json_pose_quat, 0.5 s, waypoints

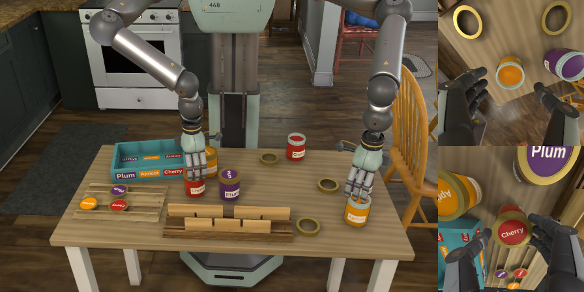R 464 -103 901, 4 0 -100, 94 33 4, 71, tips 0 -43 145, 23 38 146, 0 45 147, -23 40 147. L 567 414 935, 0 0 -100, -86 51 0, 83, tips 0 51 145, 23 -49 147, 0 -49 147, -23 -49 147. Base. Camera 1536 79 1703, -83 -8 -55, -8 100 -2
{"right": {"position": [0.464, -0.103, 0.901], "rotation": [0.017, 0.581, 0.814, 0.012], "gripper": 0.071, "thumb": [0.000, -0.043, 0.145], "index": [0.023, 0.038, 0.146], "middle": [0.000, 0.045, 0.147], "ring": [-0.023, 0.040, 0.147]}, "left": {"position": [0.567, 0.414, 0.935], "rotation": [0.002, 0.497, -0.868, -0.001], "gripper": 0.083, "thumb": [0.000, 0.051, 0.145], "index": [0.023, -0.049, 0.147], "middle": [0.000, -0.049, 0.147], "ring": [-0.023, -0.049, 0.147]}, "base": [0.000, 0.000, 0.000]}

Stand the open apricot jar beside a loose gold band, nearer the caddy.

{"right": {"position": [0.463, -0.103, 0.901], "rotation": [0.017, 0.581, 0.814, 0.013], "gripper": 0.081, "thumb": [0.000, -0.050, 0.145], "index": [0.023, 0.048, 0.147], "middle": [0.000, 0.048, 0.147], "ring": [-0.023, 0.048, 0.146]}, "left": {"position": [0.566, 0.414, 0.936], "middle": [0.000, -0.050, 0.147], "ring": [-0.023, -0.050, 0.147]}}
